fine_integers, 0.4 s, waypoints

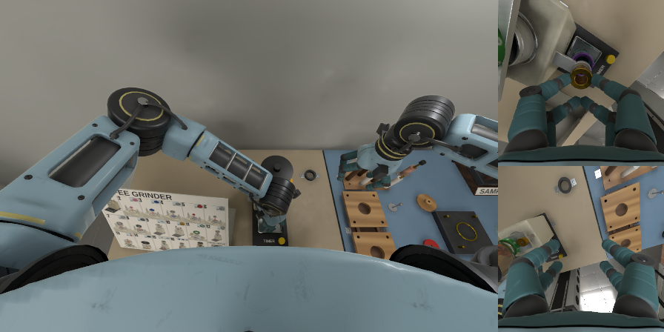R 331 -299 1058, 0 0 -100, -34 -94 0, 59, tips 19 -38 131, 19 37 131, -19 38 131, -19 -38 131. L 256 -69 906, 2 -2 -100, -87 -49 -1, 24, tips 18 20 130, 19 -20 131, -19 -7 127, -19 6 126. Base. Head 0 62. Camera 117 -2 1521, 47 0 -88, 0 -100 0
33136,-29865,105794,-30935,5451,-44,5857,1852,-3768,13101,1857,3710,13106,-1857,3779,13090,-1857,-3766,13079,25634,-6855,90618,27056,-15889,421,2367,1845,1986,13032,1857,-2002,13076,-1857,-683,12672,-1857,596,12646,0,0,0,-9,10804

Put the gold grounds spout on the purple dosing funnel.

33147,-29890,105777,-30944,5453,-43,5893,1853,-3736,13118,1857,3744,13108,-1857,3787,13090,-1857,-3745,13083,25804,-6709,90254,26167,-17279,401,964,1847,771,12639,1857,-114,12376,-1857,-285,12428,-1857,172,12433,16,51,2,-26,10805
